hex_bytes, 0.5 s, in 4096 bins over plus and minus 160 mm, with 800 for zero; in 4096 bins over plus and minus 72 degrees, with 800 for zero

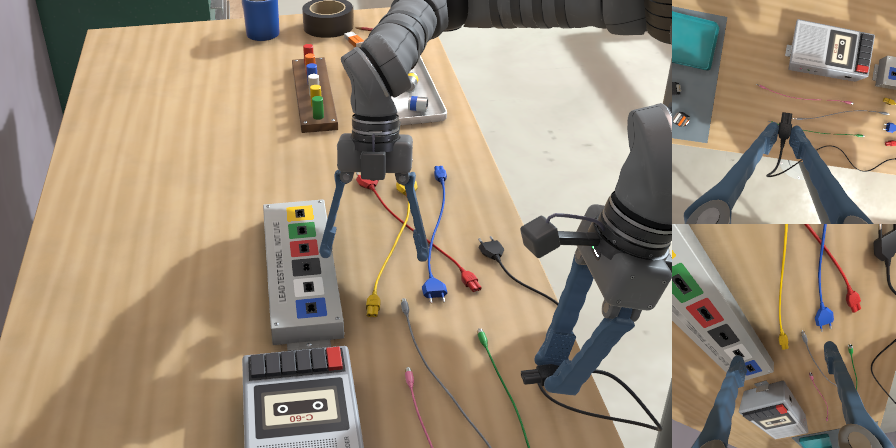R 25 793 1026, -3 96 -27, 99 0 -10, 120. L 194 646 639, -29 96 -3, -10 0 99, 18. Camera 883, -2 59 81, 100 4 0

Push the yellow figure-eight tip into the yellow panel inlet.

8607FE9457FC803802A3F800800800800800800FFF
